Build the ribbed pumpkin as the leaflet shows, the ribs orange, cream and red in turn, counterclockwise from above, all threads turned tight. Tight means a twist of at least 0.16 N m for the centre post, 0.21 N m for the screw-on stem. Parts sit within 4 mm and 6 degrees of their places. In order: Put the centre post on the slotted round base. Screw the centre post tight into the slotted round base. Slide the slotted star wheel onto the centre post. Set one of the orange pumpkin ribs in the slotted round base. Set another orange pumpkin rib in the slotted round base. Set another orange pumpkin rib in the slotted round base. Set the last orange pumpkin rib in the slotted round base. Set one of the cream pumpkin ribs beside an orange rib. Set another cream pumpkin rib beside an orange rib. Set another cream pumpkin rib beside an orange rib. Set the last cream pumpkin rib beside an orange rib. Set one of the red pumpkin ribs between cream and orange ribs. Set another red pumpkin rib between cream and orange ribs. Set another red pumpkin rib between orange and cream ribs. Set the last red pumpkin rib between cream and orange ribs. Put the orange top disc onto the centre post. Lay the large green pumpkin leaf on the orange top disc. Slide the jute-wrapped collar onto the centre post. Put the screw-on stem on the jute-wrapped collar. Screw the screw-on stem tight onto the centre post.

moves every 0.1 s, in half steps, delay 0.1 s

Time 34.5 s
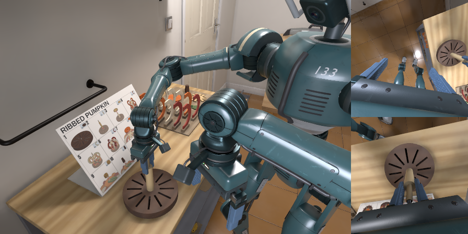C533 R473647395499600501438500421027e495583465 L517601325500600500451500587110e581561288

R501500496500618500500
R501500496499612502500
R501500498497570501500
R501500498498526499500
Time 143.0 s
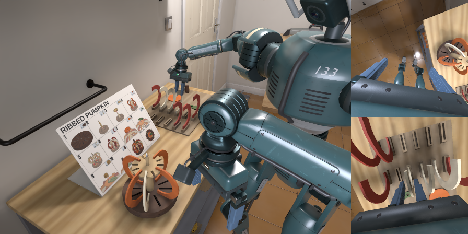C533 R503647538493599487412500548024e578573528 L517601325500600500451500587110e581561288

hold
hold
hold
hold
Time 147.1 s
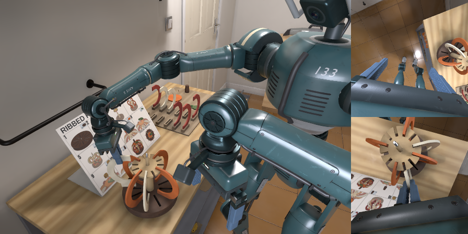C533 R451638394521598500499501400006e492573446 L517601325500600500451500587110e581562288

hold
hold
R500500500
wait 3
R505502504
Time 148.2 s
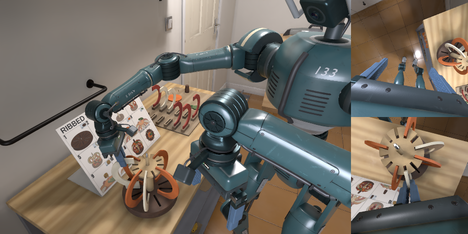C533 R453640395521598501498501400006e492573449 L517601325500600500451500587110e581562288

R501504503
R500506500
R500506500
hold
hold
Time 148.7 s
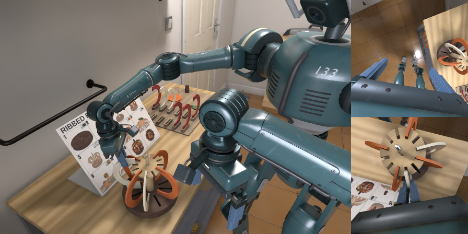C533 R454641395521598501498501400006e492573449 L518601325500600500451500587110e581562288

R499504496
R500502494
R500500494
hold
R500502500
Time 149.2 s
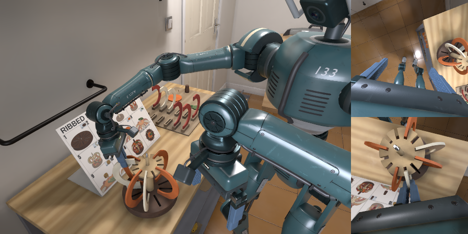C533 R454641395521598501498502400006e492573449 L517601325500600500451500587110e581562288

hold
R499502502
R499502502
R499502502
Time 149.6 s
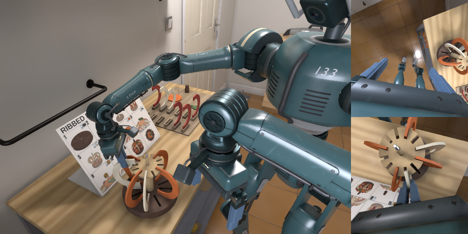C533 R453641395521598501498501400006e492574449 L517601325500600500451500587110e581562288

hold
hold
R499500502
R497500503
R497502501
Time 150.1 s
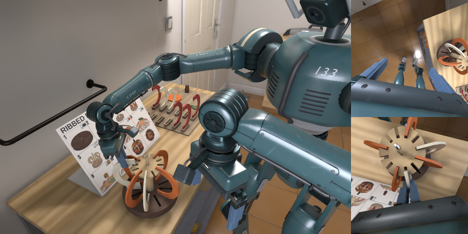C533 R453641395521598500498501400006e492574449 L517601325500600500451500587110e581562288

R499504502
R500506500
R500506500
R502508501
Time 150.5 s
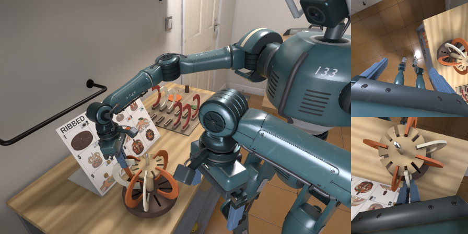C533 R453642395521598500498501400006e492574449 L518601325500600500451500587110e581562288

R504508499501500504500
R506508500500500506500
R506508500500500506500
R506510500501500504500
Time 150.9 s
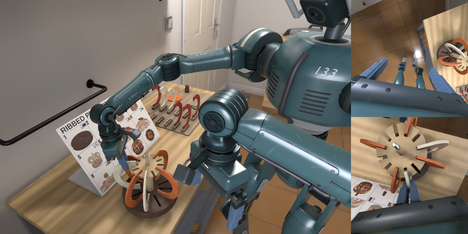C533 R454644395517598500498501400006e492574451 L518601325500600500451500587110e581562288

R506510500501498504500
R506506500501500504500
R504502501499500502500
hold
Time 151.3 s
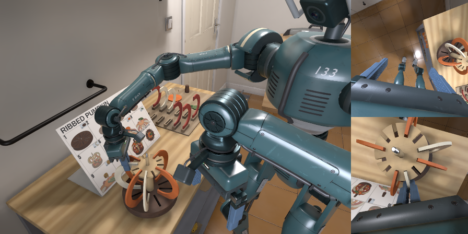C533 R455645395514599500498501400006e492575453 L518601325500600500451500587110e581562288

hold
hold
R500502500500500500518
hold
hold
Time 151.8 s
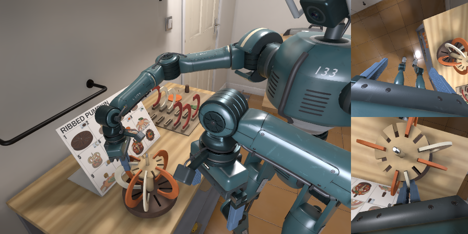C533 R455646395514599500498500400013e492575453 L518601325500600500451500587110e581562288

hold
hold
hold
R500490500
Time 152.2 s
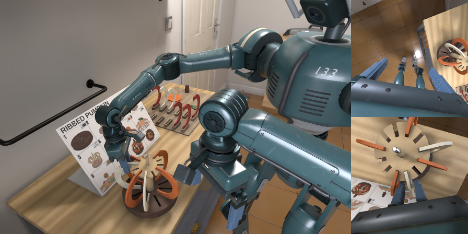C533 R455646395515599500498500400024e492575453 L517601325500600500451500587110e581562288

R500472500
R499454502
R501440504502502501500
R506446525502510501500
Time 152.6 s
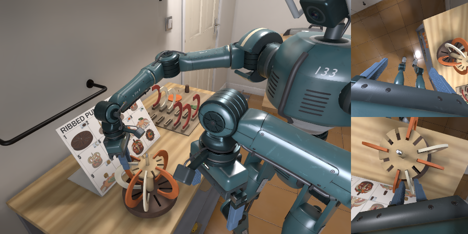C533 R455639396514599500498500400024e491571455 L517601325500600500451500587110e581562288

R515468559502524501500
R522488593503536503500
R525498613503544503500
R528502621503546503500
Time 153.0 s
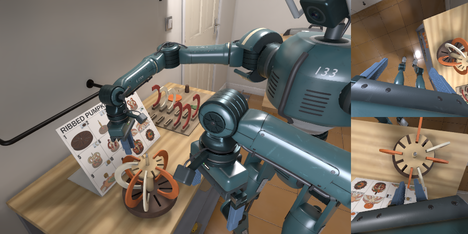C533 R459633410512599499478502402024e495568476 L517601325500600500451500587110e581562288

R530504622503548503500
R530502622501548503500
R530502622501548503500
R530504624501548503500
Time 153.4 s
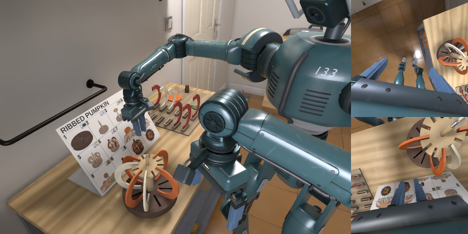C533 R465633437508600496445501417024e508566500 L517601325500600500451500587110e581562288

R528504623501548503500
R528502623501550503500
R528502621499550502500
R530504622500548500500
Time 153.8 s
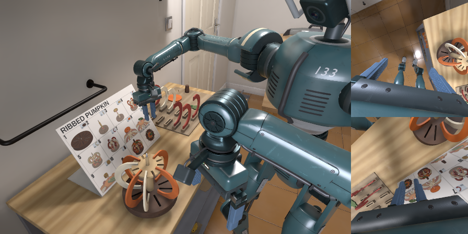C533 R472634463504600494418500443024e527564517 L517601325500600500451500587110e581562288

R530504624500548500500e591492548
R528502623497548501500e589496541
R528502623497548501500e586498533
R528502623497548501500
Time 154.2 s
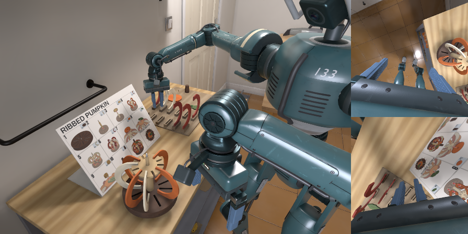C533 R478634490500600491403498475024e547563526 L517601325500600500451500587110e581562288

R528504621498548499500
R528504623496548499500
R528502623496548501500e552504508
R530502624496548501500
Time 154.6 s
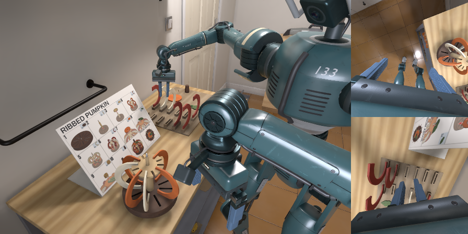C533 R485635517497599489401498512024e560562529 L517601325500600500451500587110e581562288

R528502621496548499500
R525504603496540499500
R516502574498528499500
R508500543500516500500e506508502
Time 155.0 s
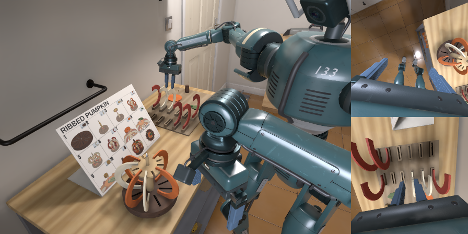C533 R491636540493599487410500543024e565562529 L517601325500600500451500587110e581562288

R503500516500506500500
R501500503500502500500
hold
hold
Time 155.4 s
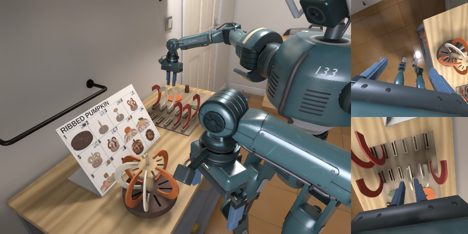C533 R492636544493599487412500547024e565563529 L517601325500600500451500587110e581562288

hold
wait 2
R500512500
R500524500
R498538499
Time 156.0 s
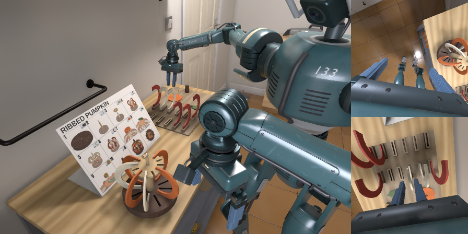C533 R492638544493599487412500547024e565564529 L518601325500600500451500587110e581562288

R500546500
R500540500
R500528500
R500514500
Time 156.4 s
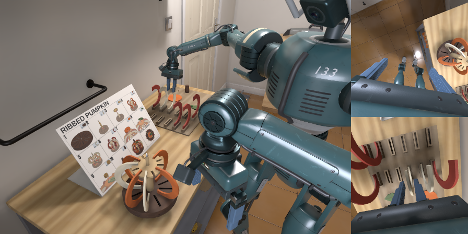C533 R492647544493599487412500547024e562565529 L517601325500600500451500587110e581562288

hold
R500500500
hold
R500500500501500498476
hold
R500500500500500500500
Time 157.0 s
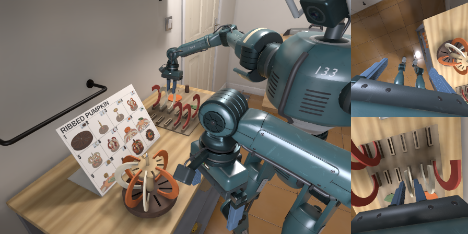C533 R492647544493599487412500547014e562565529 L518601325500600500451500587110e581562288

hold
hold
hold
R500498500
R500482500
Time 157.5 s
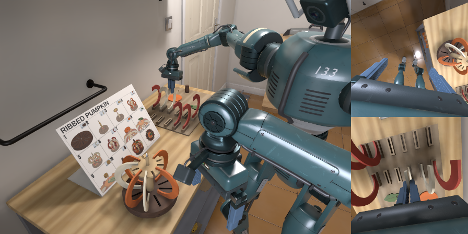C533 R492647544493599487412500547006e562565529 L517601325500600500451500587110e581562288

R500462500e510496502
R500436500e518492502
R500412500e519484500 Le499500502
R500392500e517478500
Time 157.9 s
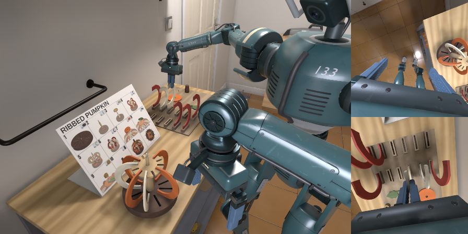C533 R492634544493599487412500547006e565563529 L517601325500600500451500587110e581562288

R501380496500496500500e515472499
R504378482501484503500e515472499
R509388463503468503500e520480499
R516420438504446506500e522488499
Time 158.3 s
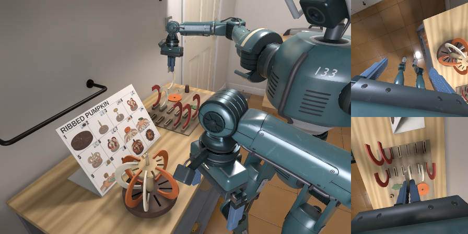C533 R493608540493599488407498537006e569558529 L517601325500600500451500587110e581561288

R519458420505428508500e528500499
R522490410507418509500e532508499
R521506406507416511500e526510499
R521510406507416511500e520510499
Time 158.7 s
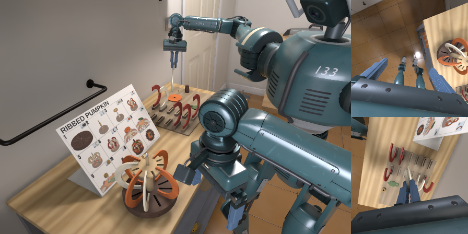C533 R497604522493599489403491480006e575558529 L518601325500600500451500587110e581562288

R521510408507416509500e511508500
R518512409508418507500e502506501
R516512410507418509500e489512500
R513510411505416508500
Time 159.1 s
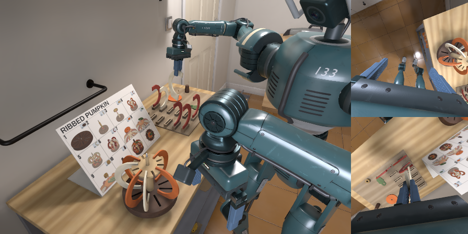C533 R501606502492599491434488426006e576560529 L517601325500600500451500587110e581562288

R512510413506416506500
R512512413508416507500e467506503
R510512414508418507500e457508501
R509510416508418507500e449506501
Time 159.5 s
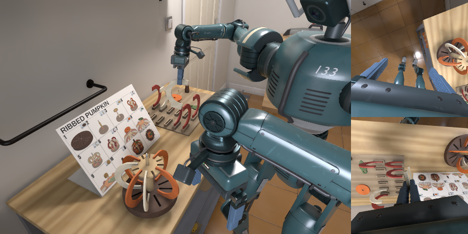C533 R503608483492599492491492401006e569561529 L518601325500600500451500587110e581561288

R507510415508416507500
R505510417508416507500
R505512417509418505500
R505510417509418505500
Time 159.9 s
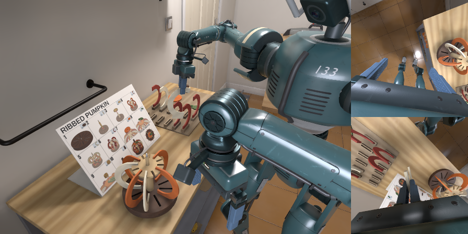C533 R504611465491599494552500414006e553561528 L518601325500600500451500587110e581561288

R507510417507418505500
R506510419507418505500
R504512418509418503500
R502512418509416503500
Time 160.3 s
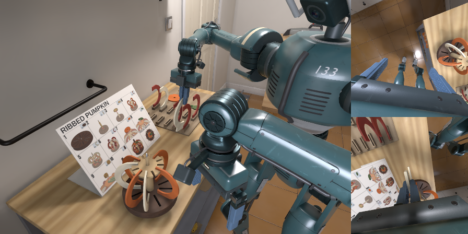C533 R505613447491600496592507461006e532562520 L518601325500600500451500587110e581561288

R500510419508416503500
R496510422508418503500
R496510422509418503500
R494510421509416503500e424508421
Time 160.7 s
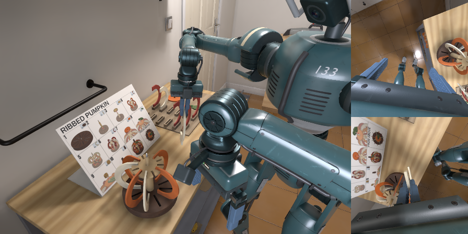C533 R504615429491600498597509523006e512565505 L517601325500600500451500587110e581561288

R492510423508416503500e437502422
R487508425508416503500e446504419
R487510425508416503500e453506423
R487512425508418501500e460506424
